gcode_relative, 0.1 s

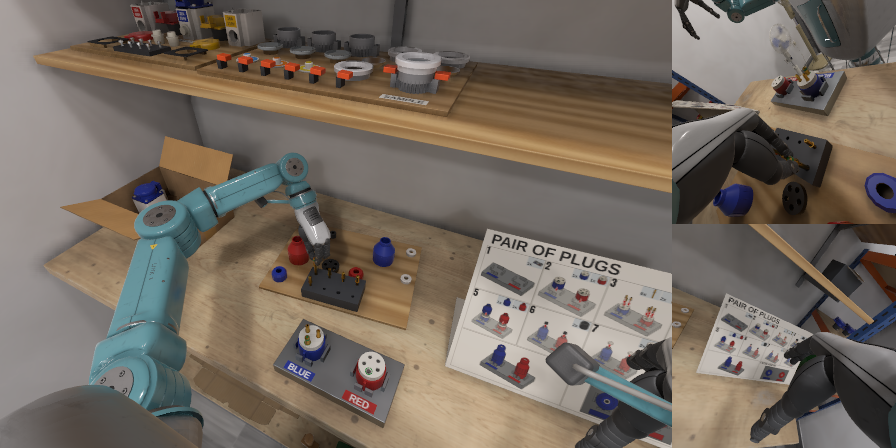R 491 -75 342, 9 11 -99, 99 6 10, 96, tips 15 -12 123, 21 106 124, 4 106 125. L 459 453 95, 0 0 -100, -9 100 0, 0, tips 15 -35 124, 16 -55 126, 6 -44 66. Base. Camera 202 -31 668, 42 64 -65, 84 -55 0

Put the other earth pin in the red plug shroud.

T2 G91 G1 X-2.4 Y-12.9 Z11.8
T2 M100 (middle) 0.0 -0.1 -1.4
